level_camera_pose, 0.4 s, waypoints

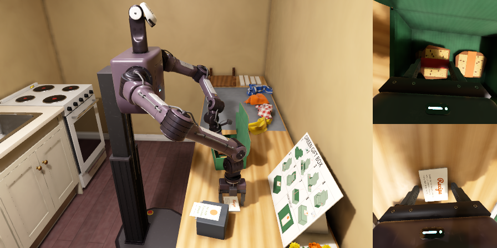R 163 856 904, 0 100 0, 100 0 -5, 83. L 180 837 1332, 34 94 2, 5 1 -100, 71. Base. Camera 870, -2 45 89, 100 4 0
R541714476500600500600500495083 L545709583534594502505501400071 B500500500

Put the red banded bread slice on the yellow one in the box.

R541714476500600500600500495080 L545709583535594502505501400083
